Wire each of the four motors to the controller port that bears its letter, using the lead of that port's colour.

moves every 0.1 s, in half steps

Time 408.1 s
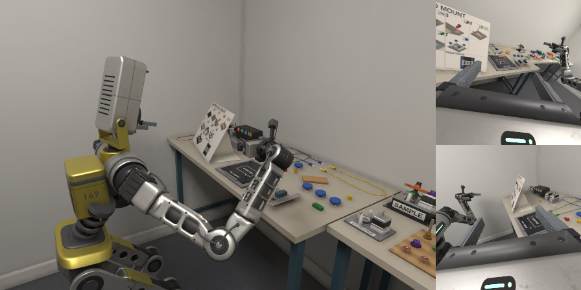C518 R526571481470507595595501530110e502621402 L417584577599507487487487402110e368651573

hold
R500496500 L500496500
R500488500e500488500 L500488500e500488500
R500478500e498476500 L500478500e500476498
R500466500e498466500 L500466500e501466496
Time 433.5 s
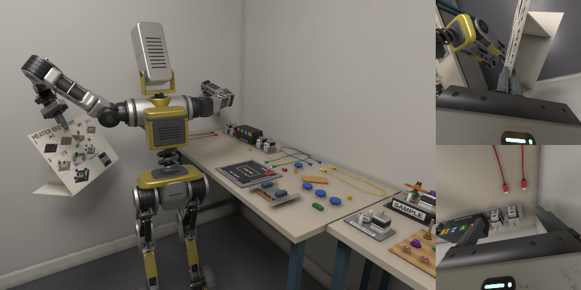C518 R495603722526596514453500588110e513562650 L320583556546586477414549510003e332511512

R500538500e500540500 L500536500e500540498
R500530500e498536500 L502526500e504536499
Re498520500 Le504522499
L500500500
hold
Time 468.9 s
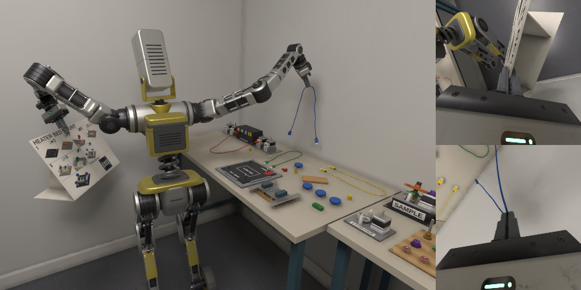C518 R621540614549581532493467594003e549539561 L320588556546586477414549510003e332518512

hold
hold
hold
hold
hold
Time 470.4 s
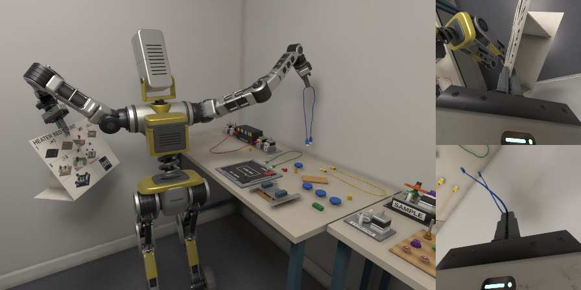C518 R621540614549581532493467594003e549539561 L320588556546586477414549510003e332518512

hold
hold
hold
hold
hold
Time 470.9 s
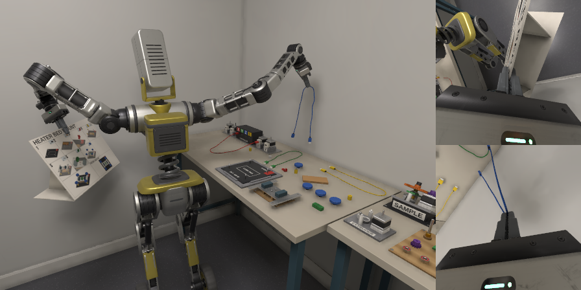C518 R621540614549581532493467594003e549539561 L320588556546586477414549510003e332518512

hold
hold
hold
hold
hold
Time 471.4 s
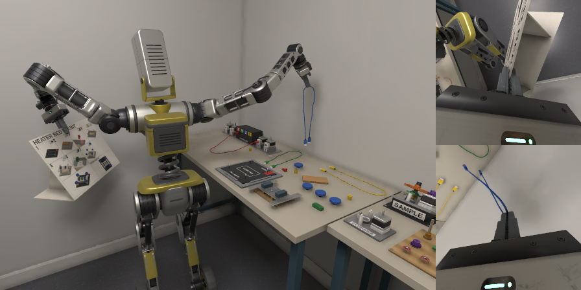C518 R621540614549581532493467594003e549539561 L320588556546586477414549510003e332518512

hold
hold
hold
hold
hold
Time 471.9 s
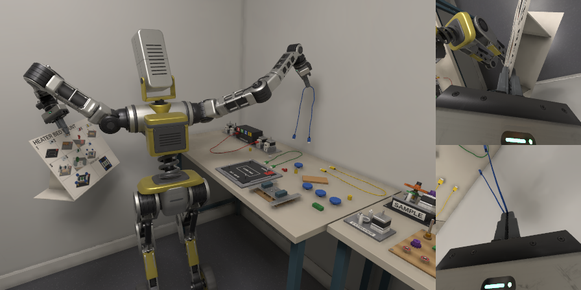C518 R621540614549581532493467594003e549539561 L320588556546586477414549510003e332518512

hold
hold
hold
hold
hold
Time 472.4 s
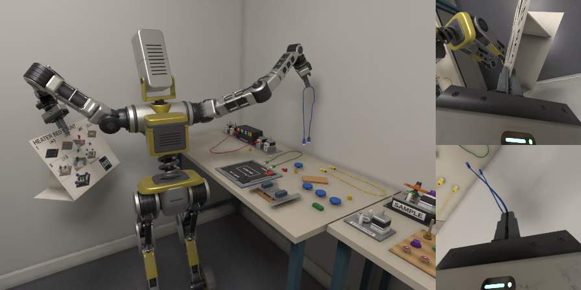C518 R621540614549581532493467594003e549539561 L320588556546586477414549510003e332518512

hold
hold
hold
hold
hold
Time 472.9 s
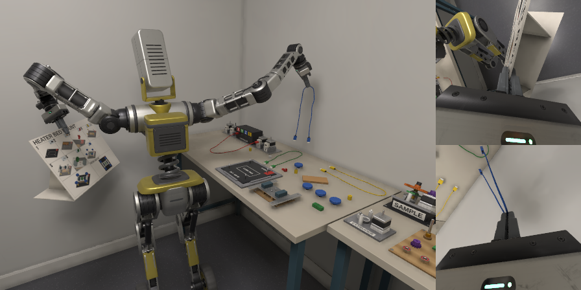C518 R621540614549581532493467594003e549539561 L320588556546586477414549510003e332518512

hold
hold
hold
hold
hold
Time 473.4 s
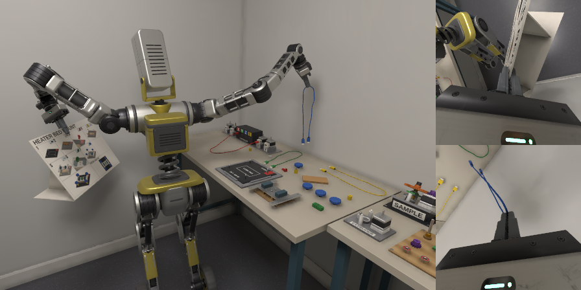C518 R621540614549581532493467594003e549539561 L320588556546586477414549510003e332518512

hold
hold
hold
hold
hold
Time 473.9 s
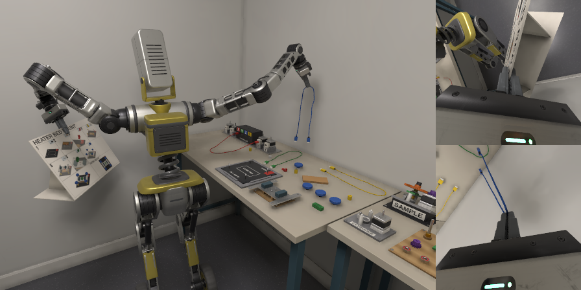C518 R621540614549581532493467594003e549539561 L320588556546586477414549510003e332518512

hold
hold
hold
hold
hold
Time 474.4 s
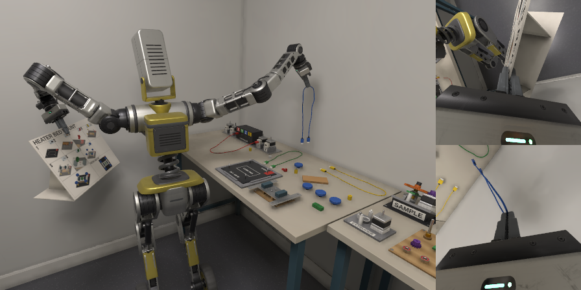C518 R621540614549581532493467594003e549539561 L320588556546586477414549510003e332518512

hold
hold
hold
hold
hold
